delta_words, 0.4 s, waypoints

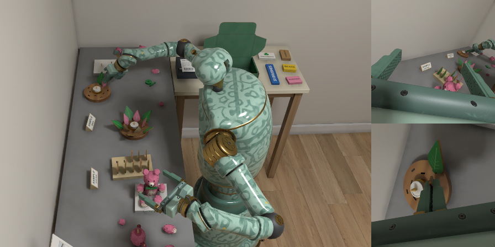R -325 1303 1654, -61 79 7, 62 42 66, 2. L -31 1072 820, -79 8 61, 61 -6 79, 110. Base. Camera 1363, 5 69 72, 100 -7 0

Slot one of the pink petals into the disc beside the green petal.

R left 1 up 1 near 8 tipaway 7 cw 2 close 2 L right 0 B500500500
